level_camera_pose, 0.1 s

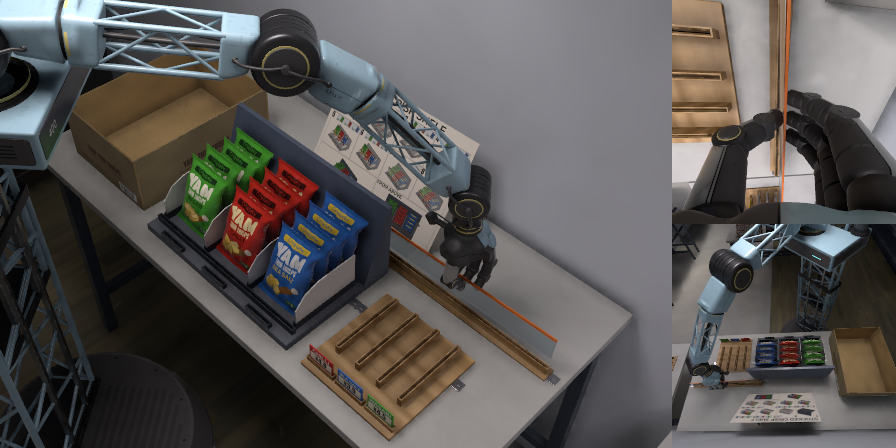R 282 1398 1189, 7 99 7, 71 -10 70, 0, tips 0 -12 176, 30 9 178, 0 10 179, -30 11 178. Base. Camera 1472, 0 72 70, 100 0 0
R571849547507599507571490570000t500500500i500500500m500500500r500500500 B500500500

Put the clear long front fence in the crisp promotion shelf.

R571837547507600507571490570000t500509496i500496498m500495498r500497499
